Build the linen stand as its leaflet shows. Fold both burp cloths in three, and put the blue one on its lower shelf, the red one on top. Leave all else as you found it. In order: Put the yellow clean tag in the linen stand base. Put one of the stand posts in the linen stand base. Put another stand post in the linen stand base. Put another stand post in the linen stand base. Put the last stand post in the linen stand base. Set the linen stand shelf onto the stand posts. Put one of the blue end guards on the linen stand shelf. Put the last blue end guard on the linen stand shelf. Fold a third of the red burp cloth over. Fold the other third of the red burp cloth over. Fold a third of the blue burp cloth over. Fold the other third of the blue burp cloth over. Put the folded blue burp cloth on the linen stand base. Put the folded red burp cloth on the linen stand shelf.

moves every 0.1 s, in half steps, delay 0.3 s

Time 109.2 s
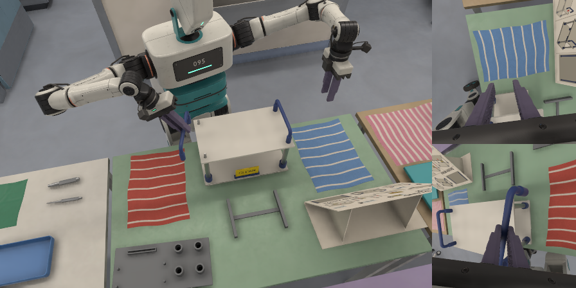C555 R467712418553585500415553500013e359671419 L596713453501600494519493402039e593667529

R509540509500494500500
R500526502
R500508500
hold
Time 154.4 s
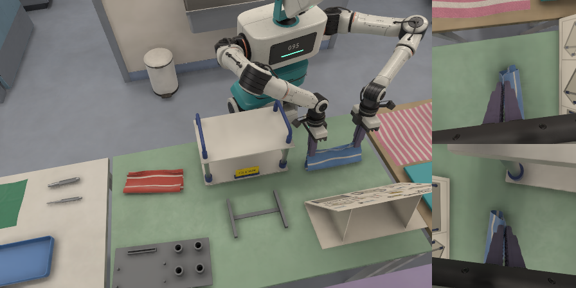C555 R588772425508598480481521596005e522663426 L638772435501598479519479404004e681679504

hold
R500476498496500500500 L500476498496500500500
R500446496492500499500 L502448496492500499500
R501422494490500499500e485448520 L502422496490498499500
R501408494486500498500e483440526 L500408496488498497500
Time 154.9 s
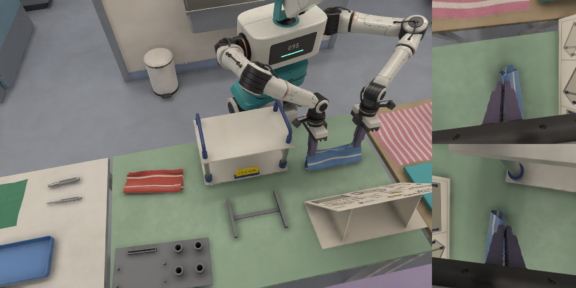C555 R588770425508597479481522596005e522661427 L638770434501597478519478404004e681678505

R501402494482498498500e480438532 L500400498482498496500
R501400494480496498500e479438536 L500398500478498495500
R500400496476496495500 L501398504476496495500
R501400494474496495500 L500398504475494493500
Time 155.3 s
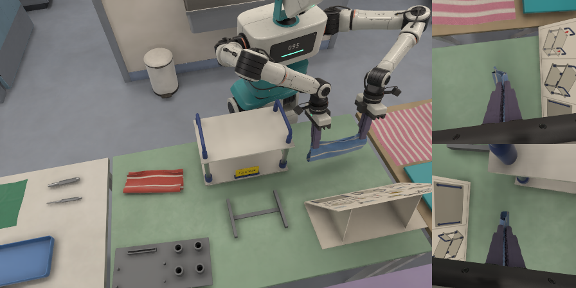C555 R589750424510594469481532593005e518649432 L638750434503594467519467407004e683671513

R501398494472496495500 L500400504475494493500
R500398496472496495500 L500400504475494493500e499468538
R500398496472496495500 L500398504473494493500e497468538
R499398494472494495500 L496398503473494493500e498474532
